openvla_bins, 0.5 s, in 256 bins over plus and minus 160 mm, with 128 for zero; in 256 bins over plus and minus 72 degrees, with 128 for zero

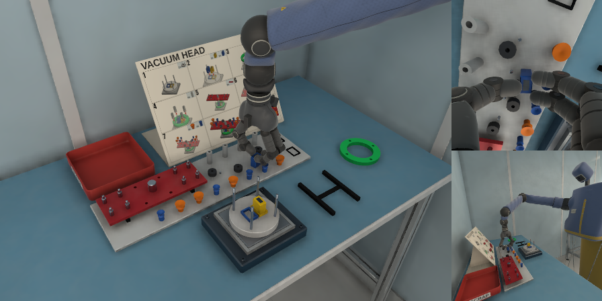R 86 16 1119, 2 80 60, 74 39 -55, 11, tips 0 -18 158, 15 15 160, -15 16 159. Base. Camera 755, 0 -78 -63

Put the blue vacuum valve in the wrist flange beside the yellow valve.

127 114 110 128 125 125 0 128 132 127 128 125 127 128 125 127 128 128 128
